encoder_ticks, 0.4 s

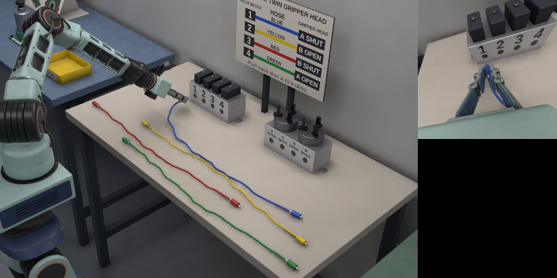R joints -54 69 -42 89 -23 -11 -107, 730 230 59, 75 0 -66, 1 -100 0, 14. Torso joints 439. Base. Camera -407 -1231 1156, 54 62 -57, 75 -66 0
1438,2829,1568,3065,1783,1926,830,14,439,0,0,2048

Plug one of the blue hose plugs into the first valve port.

1453,2841,1572,3037,1777,1935,832,0,439,0,0,2048
